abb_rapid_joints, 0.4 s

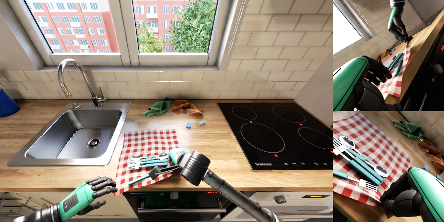R joints 11 29 -49 130 3 -86 47, 337 -31 207, -3 3 -100, 98 20 -2, 0, tips 13 42 125, 22 48 125, 3 51 126, -13 47 122, -28 49 110. L joints -62 94 -7 119 -127 -42 172, 251 218 170, 38 -47 -80, -50 62 -61, 50, tips 15 -14 124, 21 -79 126, 4 -79 125, -13 -80 122, -28 -83 109. Torso joints 404. Base. Head 0 39. Camera 91 0 713, 77 0 -64, 0 -100 0
T_ROB_R: MoveAbsJ [10.9,28.9,-49.3,129.6,3.1,-85.5,46.6], vmax, fine, tool0;
T_ROB_R: g_MoveTo 0.0;
T_ROB_R: Set_thumb [12.7,42.3,124.6];
T_ROB_R: Set_index [22.3,47.9,124.9];
T_ROB_R: Set_middle [2.8,51.3,125.6];
T_ROB_R: Set_ring [-12.6,47.4,122.0];
T_ROB_R: Set_little [-28.1,49.3,109.7];
T_ROB_L: MoveAbsJ [-62.4,94.1,-7.2,118.8,-127.3,-42.1,172.1], vmax, fine, tool0;
T_ROB_L: g_MoveTo 50.4;
T_ROB_L: Set_thumb [14.5,-14.0,124.3];
T_ROB_L: Set_index [21.2,-79.4,125.7];
T_ROB_L: Set_middle [4.2,-79.4,125.3];
T_ROB_L: Set_ring [-12.9,-80.1,121.9];
T_ROB_L: Set_little [-27.6,-82.6,109.4];
Set_torso [403.6];
Set_base [0.0,0.0,0.0];
Set_head [0.0,38.9];

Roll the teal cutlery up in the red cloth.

T_ROB_R: MoveAbsJ [10.9,29.0,-49.3,129.3,3.1,-85.3,46.6], vmax, fine, tool0;
T_ROB_R: Set_thumb [18.1,71.2,110.4];
T_ROB_R: Set_index [19.4,33.6,118.3];
T_ROB_R: Set_middle [4.8,43.2,121.6];
T_ROB_R: Set_little [-28.0,49.3,109.7];
T_ROB_L: MoveAbsJ [-40.0,83.9,-29.7,117.2,-128.9,-42.2,169.1], vmax, fine, tool0;
T_ROB_L: g_MoveTo 55.1;
T_ROB_L: Set_thumb [14.6,-11.5,124.3];
T_ROB_L: Set_index [21.2,-81.6,125.6];
T_ROB_L: Set_middle [4.2,-81.6,125.3];
T_ROB_L: Set_ring [-12.8,-82.2,121.9];
T_ROB_L: Set_little [-27.0,-84.2,109.3];
Set_torso [404.7];
Set_head [0.2,39.0];
